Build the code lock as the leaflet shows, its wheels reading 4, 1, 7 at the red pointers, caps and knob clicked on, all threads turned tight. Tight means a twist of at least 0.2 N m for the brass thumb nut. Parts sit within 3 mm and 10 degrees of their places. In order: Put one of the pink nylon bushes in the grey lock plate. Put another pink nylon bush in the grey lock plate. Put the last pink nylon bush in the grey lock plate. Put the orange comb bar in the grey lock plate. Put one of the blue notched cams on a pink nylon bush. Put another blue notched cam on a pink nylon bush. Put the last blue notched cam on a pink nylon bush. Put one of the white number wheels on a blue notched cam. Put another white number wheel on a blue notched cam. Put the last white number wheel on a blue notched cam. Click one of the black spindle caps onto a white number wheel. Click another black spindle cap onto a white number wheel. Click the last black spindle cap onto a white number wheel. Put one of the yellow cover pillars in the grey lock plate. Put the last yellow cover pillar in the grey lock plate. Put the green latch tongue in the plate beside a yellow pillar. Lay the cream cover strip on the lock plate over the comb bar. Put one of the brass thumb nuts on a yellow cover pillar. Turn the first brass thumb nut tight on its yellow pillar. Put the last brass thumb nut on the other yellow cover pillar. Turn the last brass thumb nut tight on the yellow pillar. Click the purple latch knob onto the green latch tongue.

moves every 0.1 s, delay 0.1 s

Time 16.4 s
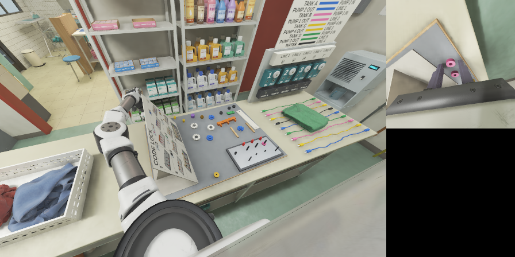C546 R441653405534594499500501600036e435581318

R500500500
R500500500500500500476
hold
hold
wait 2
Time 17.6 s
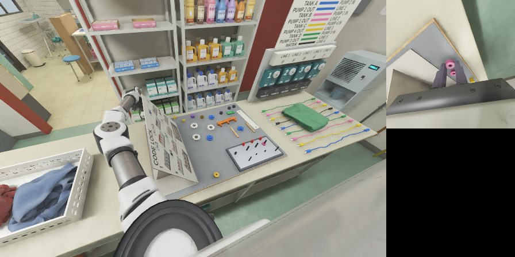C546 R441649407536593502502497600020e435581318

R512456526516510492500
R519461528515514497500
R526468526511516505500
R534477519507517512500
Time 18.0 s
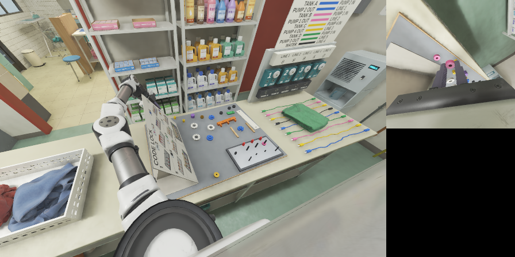C546 R447632417543589513518477596020e437576320

R538485511504516515500
R543493499504516515500e503475499
R546497489504516514500
R547499481504516512500
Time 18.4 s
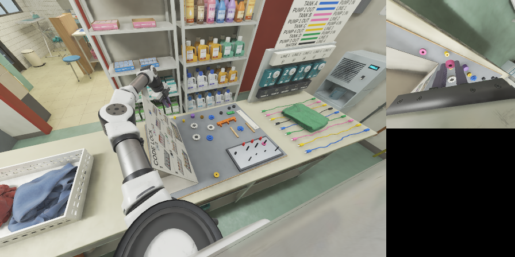C546 R464626419527596511545477586020e444567323

R548501478503515510500
R547503476502514508500
R547503475501513507500
R548503474500513506500
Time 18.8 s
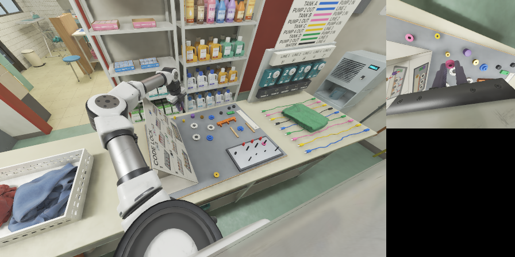C546 R484627410515598511566481573020e442558321

R548504474498513505500
R548504475496512505500
R548504475496512504500
R548504475495512503500
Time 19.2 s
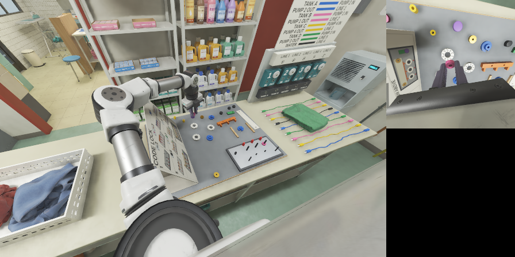C546 R505628399509599507579489560020e447553322

R548504474495512502500
R549505474494511502500
R549505474494511502500
R548505474493511501500
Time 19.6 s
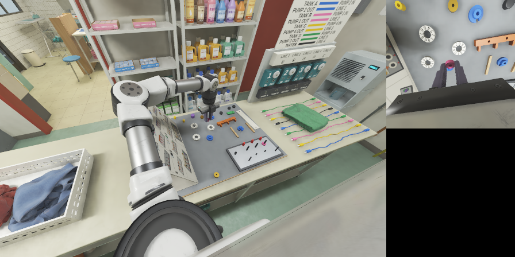C546 R525630388505600498589496546020e457553327

R548504475493511500500
R549504475493511500500
R549505474493511500500
R549505474493510499500
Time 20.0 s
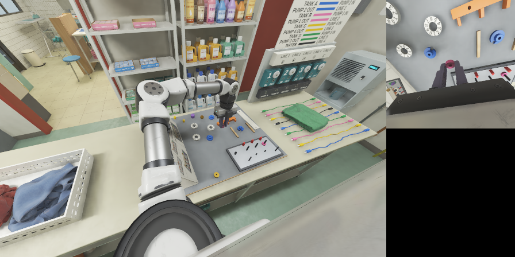C546 R546632377503599487595501531020e470555333

R549504475493510499500
R549505474493510499500
R549505474493510499500
R548505475493510498500
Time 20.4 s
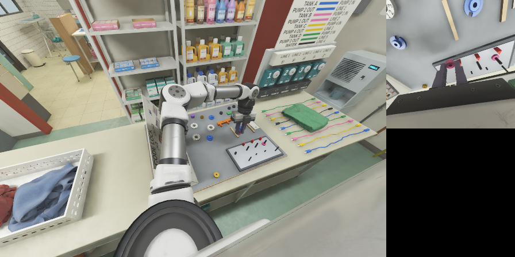C546 R566634366501597476599503517020e485560336

R548505475493510498500
R542505478494509498500
R533504483495507498500
R518502490497504499500
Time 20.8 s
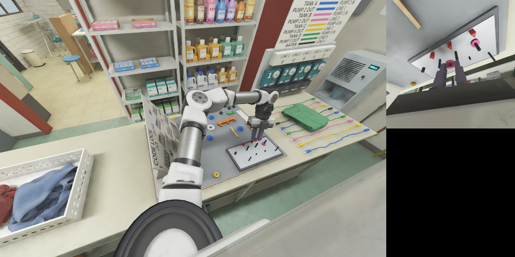C546 R585636355500594467600501502020e503566337

hold
hold
hold
R500506501
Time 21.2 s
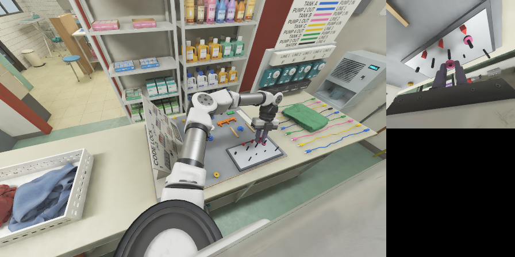C546 R588636354499594465600501500020e507568337

R500510501500500499500
R500511500
R500508500
R500510500
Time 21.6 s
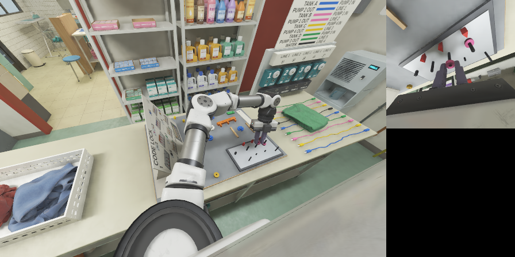C546 R588640354500594465600500500020e507570337

R500513500
R500516500
R500517500
R500515500
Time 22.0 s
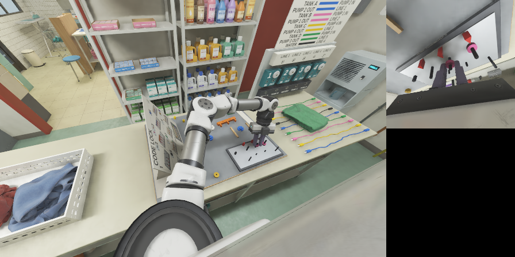C546 R588646354500594465600500500020e507572337

R500510500
R500505500
hold
hold
R500502500500500500515
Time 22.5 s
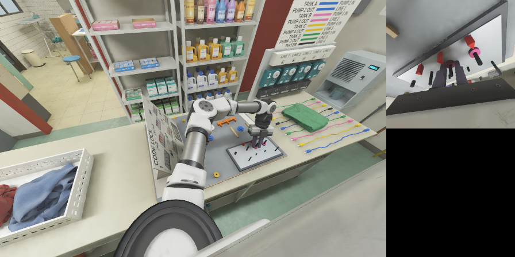C546 R588649354500594465600500500020e508575337

hold
hold
hold
hold
hold
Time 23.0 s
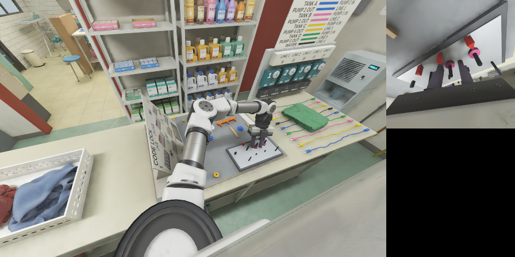C546 R588649354500594465600500500035e508575337

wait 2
R500480500
R498461501500499501493
R488454507501496502500
R475462513501493503500
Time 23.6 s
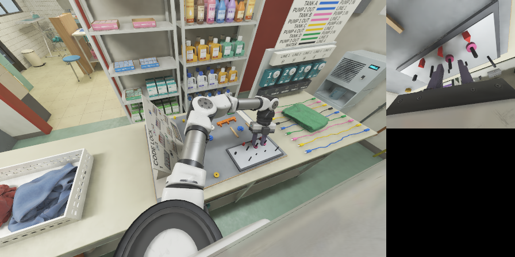C546 R587641354500594465600500501035e507571337

R464473520502489504500
R457482523502486506500
R454487525502485506500
R454490526502485506500
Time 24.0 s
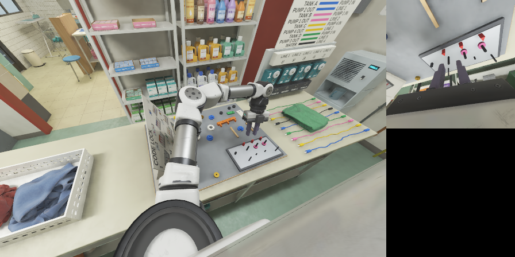C546 R574629362499595468599506516028e496562337

R453492526503485506500
R453493526503485506500
R453494526503485506500
R453495527503485505500
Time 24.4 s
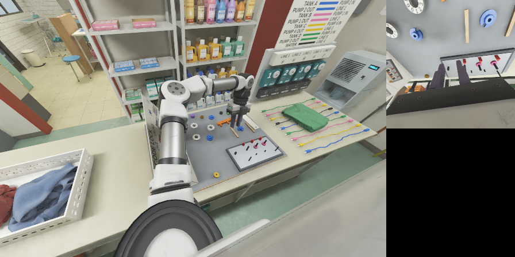C546 R554625373498596472592513537028e484557336

R453495527504485505500
R453495526504485504500
R453496526504485504500
R452496526505485503500
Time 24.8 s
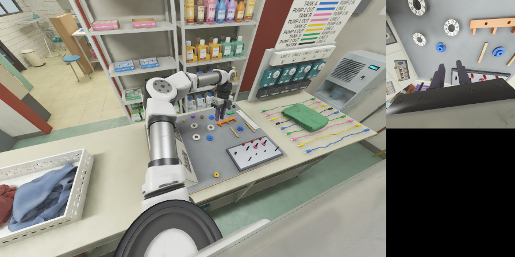C546 R534623384498597476580516558028e474554333

R453496526505485502500
R453497526505485502500
R453499526506485501500
R453499526507485499500
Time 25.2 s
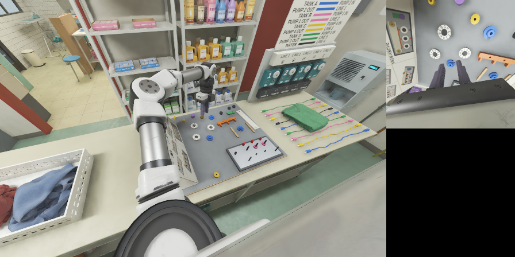C546 R514621396499598482565514575028e466553331

R453500527507485498500
R454501527508486497500
R454503526509487495500
R454503525509487493500
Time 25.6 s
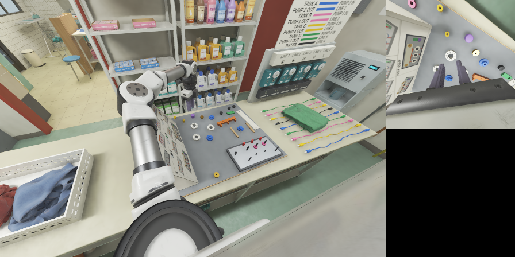C546 R495622407504600493547504588028e458554328

R453504524509487492500
R453505522509487490500
R453506520509488487500
R453507518509489485500
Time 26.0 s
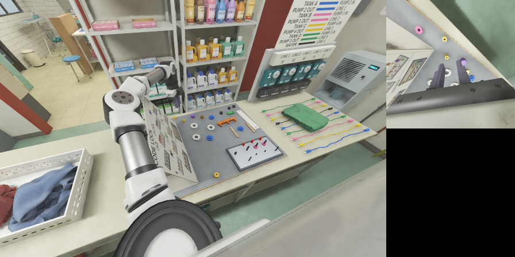C546 R475623417516598507529488595028e448559325

R455509515508491483500
R458512509507492481500
R466518497502492481500
R476524485495494482500
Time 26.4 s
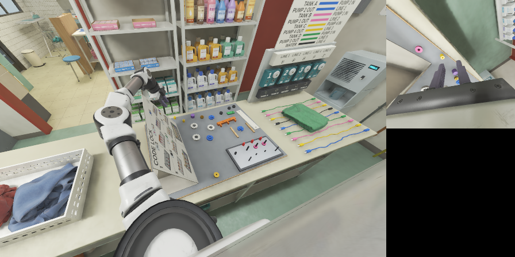C546 R456627424538590521510473596028e440570321

R492528473488497486500
R505530465483499491500
R511525466483501495500
R510519473486501497500
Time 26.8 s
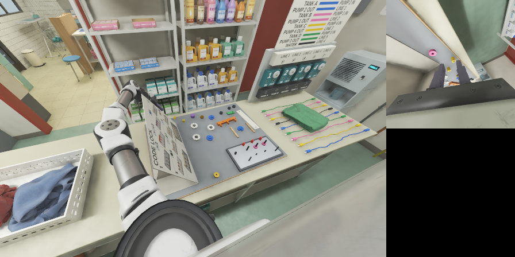C546 R451638414555583512499487599028e436580319

R506511484492501498500
hold
R500500499499500500500
hold
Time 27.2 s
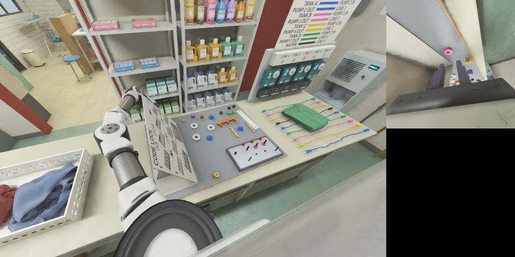C546 R453644406558582500500500600028e435583318

hold
R500511500
R500521500
R500523500
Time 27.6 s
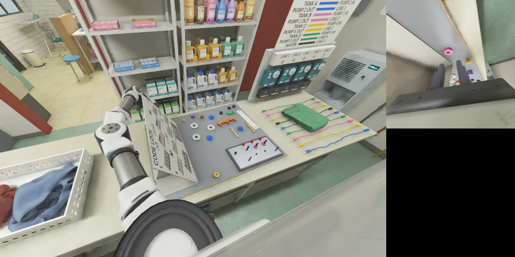C546 R453645406557582500500500600028e436583319

R500518500
R500510499
hold
R499500500
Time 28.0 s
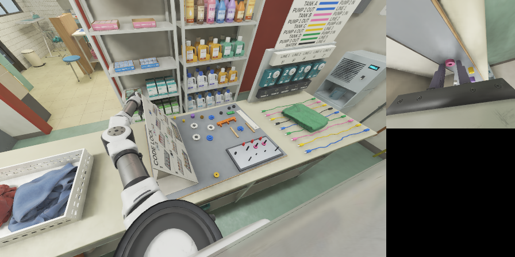C546 R453653406557582500500500600028e437588319

R499500500500500500484
hold
hold
hold
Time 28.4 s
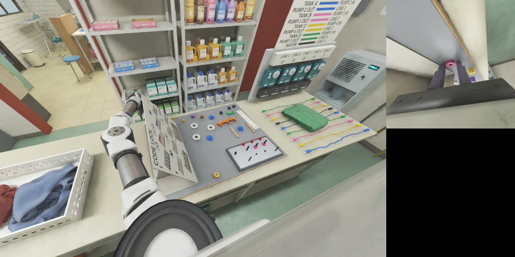C546 R453653406557582500500500600028e437588319

hold
hold
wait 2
R500486506504501500490
R500472512508503500500
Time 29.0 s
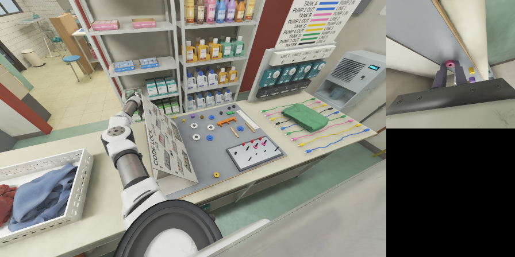C546 R453653406557582500500500600020e437588319

R499463520514505501500
R499463527518506502500
R498463533521507502500
R500463535523508503500
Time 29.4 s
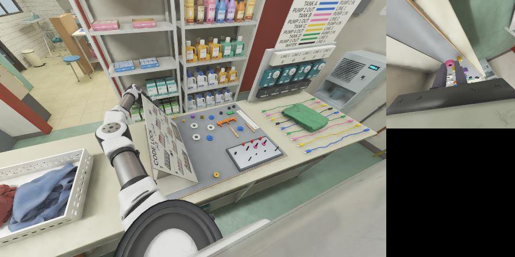C546 R453639414557582511506482598019e436582319

R507461532525509505500
R516461525524511506500
R528468511519513506500
R538477497513514506500e487484488
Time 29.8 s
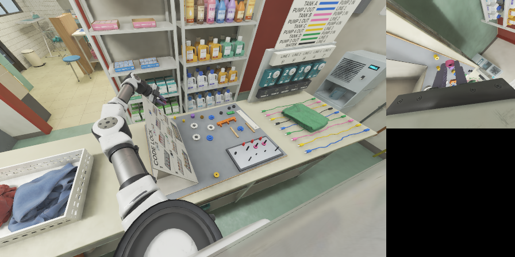C546 R456623427555578531522451585019e437576319

R545486485507514506500
R548491477503514505500
R549496473500513505500
R548499471498512504500
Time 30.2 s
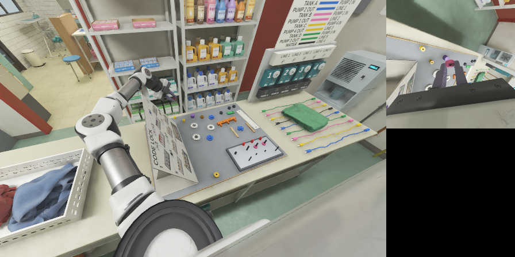C546 R474615422554578530542443571019e432569315

R547500469497512503500
R546502468496512502500
R546502468495511502500
R547502468494510502500
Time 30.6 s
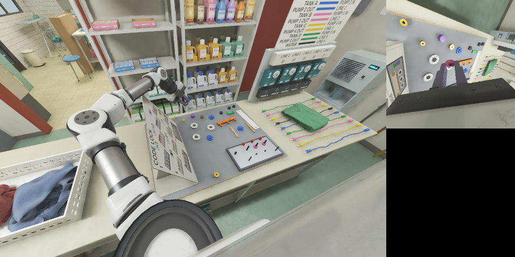C546 R494615409554582518557448564019e431565314

R547503467494510502500
R547503467494509501500
R546503468493507501500
R546503468492506501500
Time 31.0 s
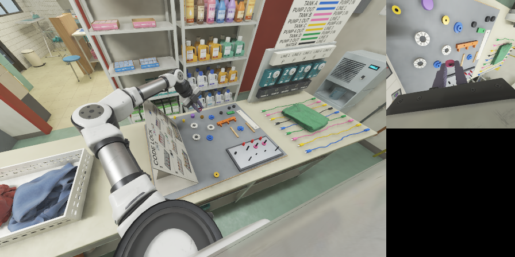C546 R514616395553584504567455559019e435562316

R545503467492505501500
R545504466491503501500
R544505466489500501500
R544506466488497502500
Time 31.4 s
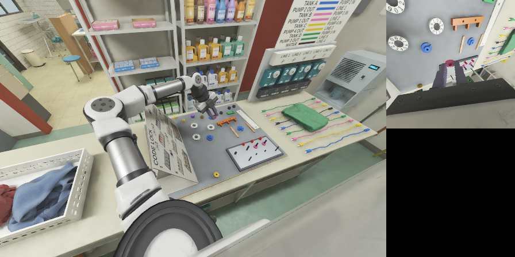C546 R533618381552585490572463559019e442560321

R543508466486493504500
R543510466484490505500
R542514467485490506500
R541518469487493505500
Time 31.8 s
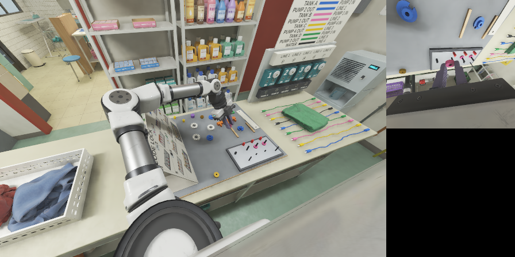C546 R551621366549584477567480571019e451557326

R540522471489496504500
R539526474491499502500
R532525479494501501500
R524520485496501500500
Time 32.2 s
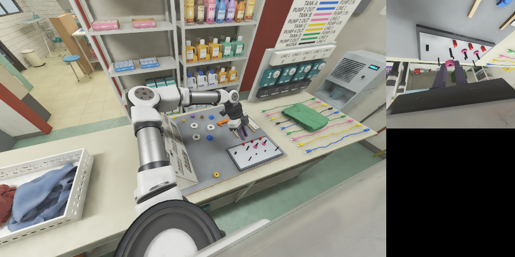C546 R568630353545583466563497577019e465560332

R513511492498501500500
hold
hold
hold
